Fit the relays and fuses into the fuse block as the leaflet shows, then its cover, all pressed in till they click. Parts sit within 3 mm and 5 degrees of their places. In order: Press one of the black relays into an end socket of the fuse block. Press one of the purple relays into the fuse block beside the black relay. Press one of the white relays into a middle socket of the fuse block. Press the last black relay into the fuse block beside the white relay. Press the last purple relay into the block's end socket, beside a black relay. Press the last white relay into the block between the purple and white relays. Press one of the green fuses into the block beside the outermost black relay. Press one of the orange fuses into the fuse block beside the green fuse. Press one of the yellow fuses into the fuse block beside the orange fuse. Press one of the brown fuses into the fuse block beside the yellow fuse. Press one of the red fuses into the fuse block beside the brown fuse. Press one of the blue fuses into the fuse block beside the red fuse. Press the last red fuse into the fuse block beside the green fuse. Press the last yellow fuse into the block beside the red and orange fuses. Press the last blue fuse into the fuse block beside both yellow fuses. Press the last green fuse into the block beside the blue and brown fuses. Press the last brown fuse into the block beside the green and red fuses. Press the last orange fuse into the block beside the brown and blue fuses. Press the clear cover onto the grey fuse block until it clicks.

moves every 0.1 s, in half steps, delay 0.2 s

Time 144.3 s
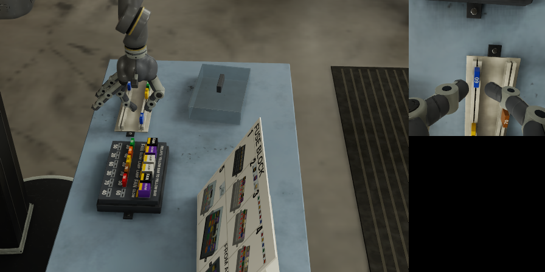C539 R456774617500600500400500506020t500477675i530625657m500521678r470624657e448620664

R500520500
R500506500
R500500500
hold
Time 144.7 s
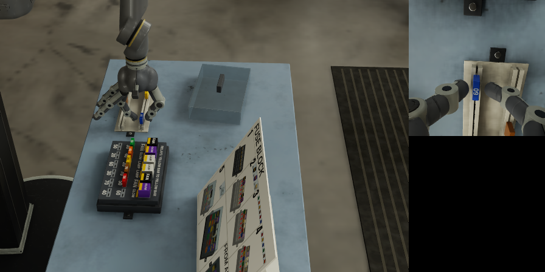C539 R456780617500600500400500505020t500477675i530625657m500521678r470624657e450624663

Rt500503500m500496500
Rt500504500m500495500
hold
Rt500504500m500495500
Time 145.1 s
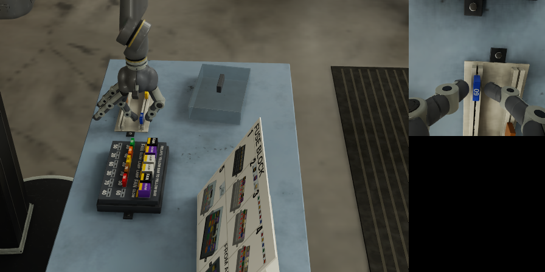C539 R456780617500600500400500505016t500479675i530625657m500518678r470624657e450624663

Rt500504500m500495500
Rt500504500m500495500
Rt500504500m500495500
Rt500503499i500499501m500494498r500500501
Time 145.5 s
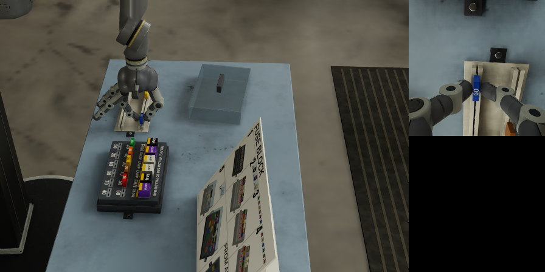C539 R456780617500600500400500505007t500483676i530625657m500513678r470624657e450624663

Rt500511495i500494505m500481491r500495504
Rt500519491i500493506m500469483r500493506
Rt500521489i500492506m500467480r500490508
Rt500522489i500492506m500466480r500493505
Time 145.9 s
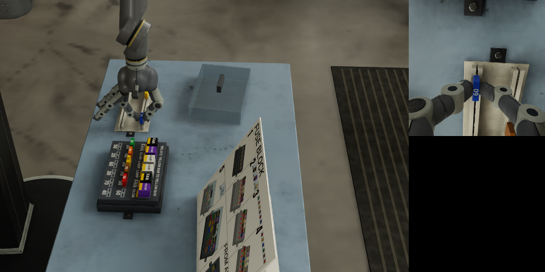C539 R456780617500600500400500505003t500485675i530620661m500511678r470618663e450624663

Rt500521490i500492506r500496503
Ri500492505r500499501
Ri500492505r500501499
Ri500492505
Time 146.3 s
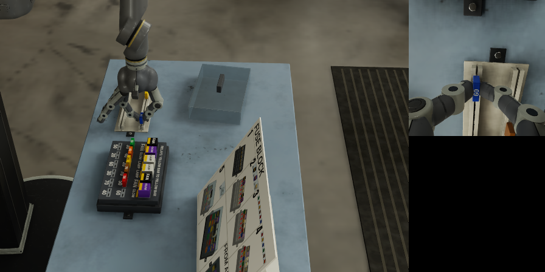C539 R456780617500600500400500505002t500485675i530611668m500511677r470608670e450624663

R502496499i500492505
R502482499i500492505r500496502
R500464500i500493503r500494503
R500442500
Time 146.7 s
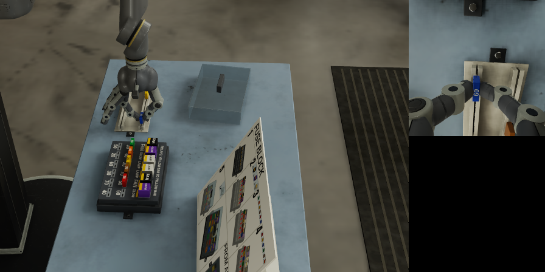C539 R456779617500600500400500506002t500485675i530601674m500511677r470608670e449622663

R499426494i500497501r500494503
R496428469i500498501r500494503
R495444441
R493470417r500495502
